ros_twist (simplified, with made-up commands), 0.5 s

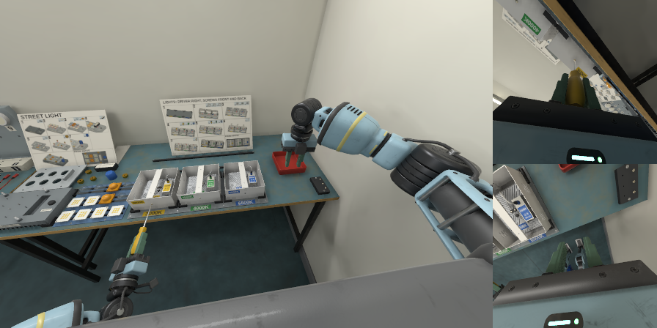R 557 -257 215, -1 1 -100, -16 -99 -1, 33. L 422 330 45, 100 0 0, 0 85 -53, 25. Base. Head -8 42. Camera 111 -12 639, 74 -10 -67, -14 -99 0

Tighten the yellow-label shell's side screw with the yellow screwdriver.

right_twist: {linear: {x: 0.000, y: 0.000, z: 0.000}, angular: {x: 0.00, y: 0.00, z: 0.00}}
right_gripper: {position: 0.033}
left_twist: {linear: {x: 0.013, y: 0.000, z: -0.001}, angular: {x: 0.00, y: 0.00, z: 0.00}}
left_gripper: {position: 0.000}
cmd_vel: {linear: {x: 0.000, y: 0.000}, angular: {z: 0.000}}
head: {pan: 0.00, tilt: 0.00}
